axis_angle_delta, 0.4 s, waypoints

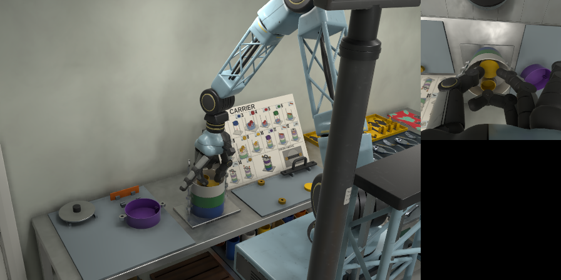R 601 7 154, 0 5 -100, 3 100 5, 24, tips 0 -26 177, 30 123 158, 0 22 179, -30 -25 119. Base. Camera -506 774 972, 74 -50 -45, -56 -83 2

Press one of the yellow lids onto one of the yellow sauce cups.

position: 0.0 0.0 -0.2; rotation: -0.98 0.18 0.00 1.8; gripper: 0.9; thumb: 0.0 0.7 -0.2; index: 0.0 -0.1 0.1; middle: 0.0 -1.0 -0.4; ring: 0.0 0.0 0.0
base: 0.0 0.0 0.0
